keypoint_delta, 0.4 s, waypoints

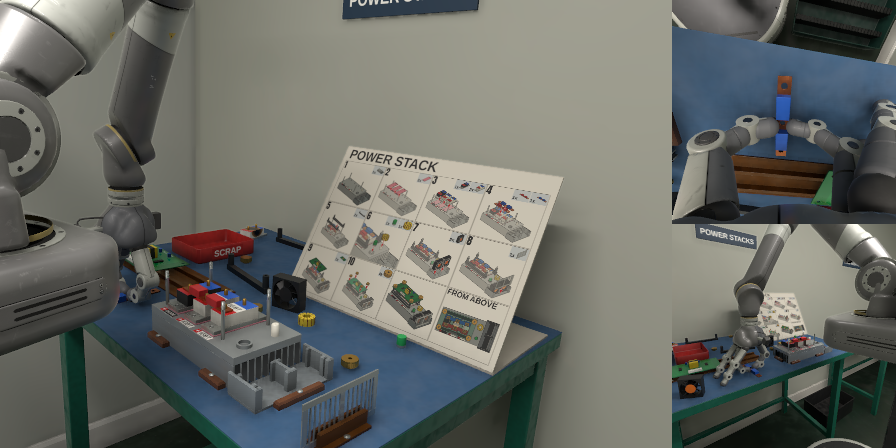R -360 385 933, -1 100 0, -77 -1 64, 8, tips 0 -18 158, 30 116 164, 0 13 160, -30 116 164. Base. Camera 391, 1 24 97, 100 -6 0

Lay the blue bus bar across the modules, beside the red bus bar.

R500497500495500504508501493t500504498i500491506m500495498r500491506 B500500500
